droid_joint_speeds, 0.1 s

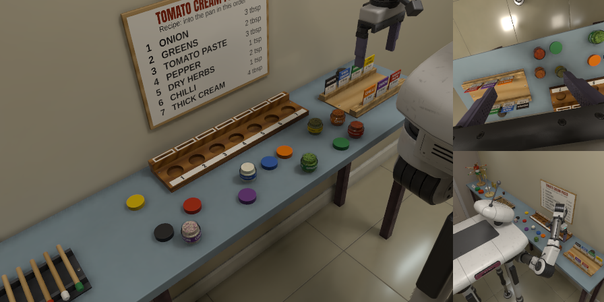R joints 96 111 -48 114 130 -115 35, 505 -167 946, 0 0 -100, 0 100 0, 110. Torso joints 364. Base. Camera 16 618 1379, 65 -43 -63, -61 -79 -8

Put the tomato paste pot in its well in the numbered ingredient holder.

[0.06, 0.00, -0.07, 0.11, -0.01, 0.12, 0.25, 0.36, 0.000, 0.000, 0.000, 0.00]
